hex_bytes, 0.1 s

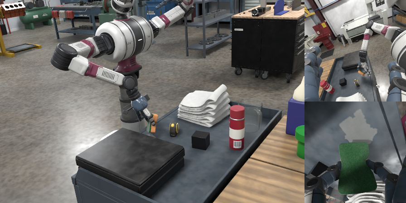R -71 724 1459, 41 91 -5, -37 22 90, 39, tips 0 -30 146, 23 98 133, 0 27 148, -23 101 131. L 69 184 1852, -52 20 -83, -72 42 55, 126, tips 0 76 145, 23 -74 147, 0 -74 147, -23 -74 147. Camera 813, -3 39 92, 100 8 0

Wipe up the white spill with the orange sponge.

7CF7FD82080273F8FACF3800800800800800800800800800800800800800800800800800800000800800800800800800800800800800800800
